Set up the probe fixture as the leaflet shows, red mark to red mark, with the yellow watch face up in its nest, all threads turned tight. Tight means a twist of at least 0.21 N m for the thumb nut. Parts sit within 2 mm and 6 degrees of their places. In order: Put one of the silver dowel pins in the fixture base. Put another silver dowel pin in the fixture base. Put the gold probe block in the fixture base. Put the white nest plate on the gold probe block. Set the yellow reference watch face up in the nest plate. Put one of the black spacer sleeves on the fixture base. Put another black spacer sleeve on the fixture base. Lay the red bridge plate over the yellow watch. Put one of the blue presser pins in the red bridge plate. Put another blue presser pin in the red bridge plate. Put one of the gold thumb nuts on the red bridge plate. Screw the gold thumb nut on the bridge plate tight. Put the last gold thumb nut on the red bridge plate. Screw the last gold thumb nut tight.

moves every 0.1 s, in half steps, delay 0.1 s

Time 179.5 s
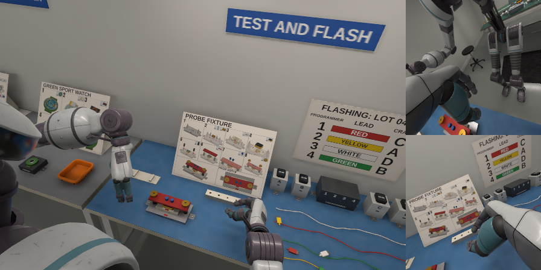C537 R535682392446560559574501567011t521536653i523581655m509554593e535680231 L436673399500600499463501593038t522471653i533413654m509413654e324647429

L494496495
L500500500
hold
hold
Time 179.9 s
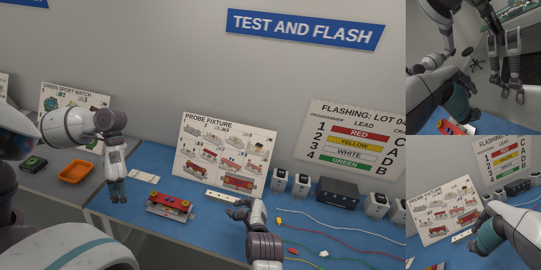C537 R535682392446560559574501567011t521536653i523581655m509554593e535680231 L434671397500600498464502593038t522471653i533413654m509413654e321646429

hold
hold
hold
hold
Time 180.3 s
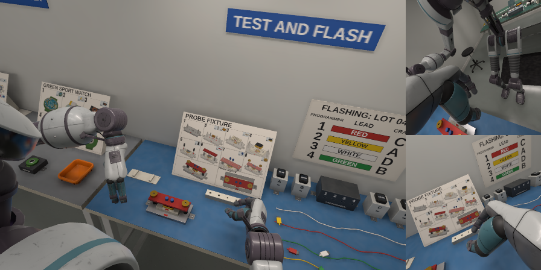C537 R535682392446560559574501567011t521536653i523581655m509554593e535680231 L434671397500600498464502593038t522471653i533413654m509413654e322646429

hold
hold
hold
hold
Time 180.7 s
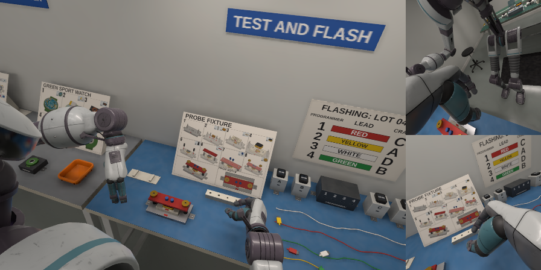C537 R535682392446560559574501567011t521536653i523581655m509554593e535680231 L434671397500600498464502593038t522471653i533413654m509413654e322646429

done
